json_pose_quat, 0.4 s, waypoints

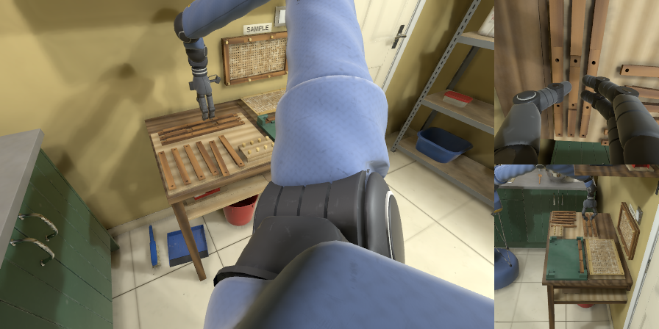R 665 -791 84, 0 0 -100, -81 59 0, 17, tips 0 -21 176, 15 19 178, -15 19 178. Base. Head -63 42. Camera 93 -83 582, 34 -66 -67, -89 -45 0
{"arm": {"position": [0.665, -0.791, 0.084], "rotation": [0.000, 0.452, -0.892, 0.003], "gripper": 0.017, "thumb": [0.000, -0.021, 0.176], "index": [0.015, 0.019, 0.178], "middle": [-0.015, 0.019, 0.178]}, "base": [0.000, 0.000, 0.000], "head": [-1.098, 0.729]}

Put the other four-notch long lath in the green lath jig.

{"arm": {"position": [0.684, -0.775, 0.059], "rotation": [-0.003, 0.452, -0.892, 0.002], "thumb": [0.000, -0.020, 0.177]}}
